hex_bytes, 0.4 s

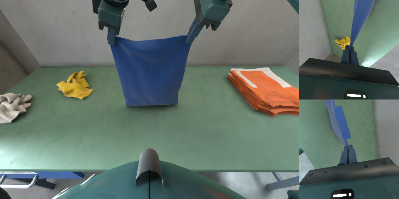R 127 123 395, -17 90 39, 5 -39 92, 3. L -119 127 394, -34 86 39, -7 39 -92, 3. Base. Head 0 45. Camera 1286, 0 71 71, 100 0 0

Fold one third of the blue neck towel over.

7C95C48D28C97FB80DFFE872A3D8C2734810816FFF800800800800800
